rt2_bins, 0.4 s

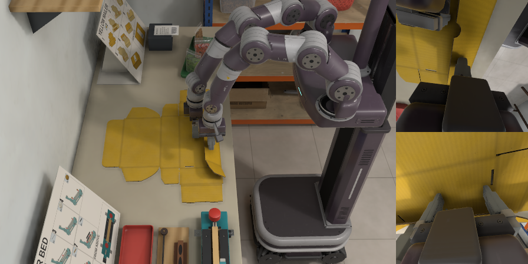R 514 -3 15, 2 0 -100, 2 -100 0, 94. L 458 127 43, 0 0 -100, -100 -5 0, 0. Base. Camera 532 1272 1344, -2 -68 -73, -100 2 0

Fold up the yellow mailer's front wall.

0 129 128 128 128 128 128 0 93 129 155 128 128 128 255 128 128 128
